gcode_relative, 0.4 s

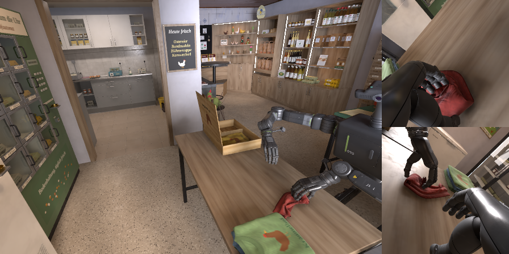R 500 -185 902, 12 29 -95, 35 88 31, 62, tips 15 8 124, 21 85 125, 4 85 125, -12 86 121, -28 88 109. L 484 28 824, 12 -6 -99, -89 43 -13, 56, tips 15 -11 124, 21 -82 125, 4 -82 125, -13 -83 122, -27 -85 109. Base. Camera 1169 528 1543, -23 -88 -42, -96 28 -6

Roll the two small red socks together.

T1 G91 G1 X0.0 Y0.0 Z0.0 A0.0 B0.0 C0.0 S62.1
T2 G91 G1 X-0.7 Y-0.6 Z-2.7 A-1.1 B-1.6 C0.9 S55.8
